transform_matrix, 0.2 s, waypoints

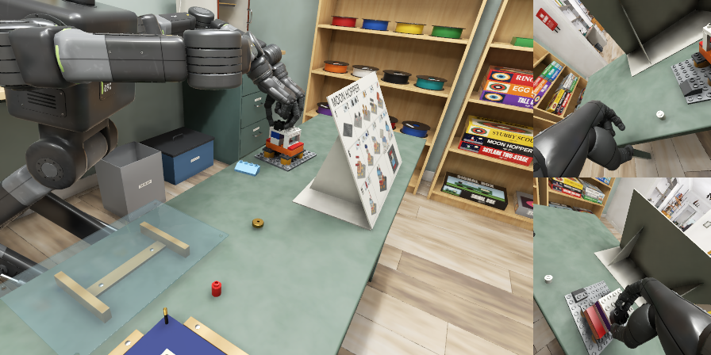R 529 113 874, 1 5 -100, 99 -13 0, 27, tips 15 23 124, 25 65 125, 6 67 124, -10 43 56, -22 42 50. L 578 369 820, 0 0 -100, -98 21 0, 17, tips 15 -25 124, 15 -69 125, 6 -44 74, -10 -40 66, -21 -39 60. Base. Camera 492 -760 1173, 1 87 -49, 100 3 8
right matrix: 0.129 0.992 0.011 0.529 0.990 -0.129 0.052 0.113 0.053 0.004 -0.999 0.874; gripper: 0.027; thumb: 0.015 0.023 0.124; index: 0.025 0.065 0.125; middle: 0.006 0.067 0.124; ring: -0.010 0.043 0.056; little: -0.022 0.042 0.050
left matrix: -0.208 -0.978 -0.003 0.578 -0.978 0.208 -0.004 0.369 0.005 0.002 -1.000 0.820; gripper: 0.017; thumb: 0.015 -0.025 0.124; index: 0.015 -0.069 0.125; middle: 0.006 -0.044 0.074; ring: -0.010 -0.040 0.066; little: -0.021 -0.039 0.060
base: 0.000 0.000 0.000

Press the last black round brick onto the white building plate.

right matrix: 0.131 0.991 0.006 0.527 0.991 -0.131 0.038 0.112 0.038 0.001 -0.999 0.874; gripper: 0.031; thumb: 0.015 0.021 0.124; index: 0.025 0.068 0.125; middle: 0.006 0.070 0.124; ring: -0.010 0.042 0.056; little: -0.021 0.041 0.051
left matrix: -0.205 -0.979 -0.003 0.577 -0.979 0.205 -0.002 0.369 0.002 0.003 -1.000 0.821; middle: 0.006 -0.044 0.075; ring: -0.010 -0.040 0.065; little: -0.021 -0.039 0.059
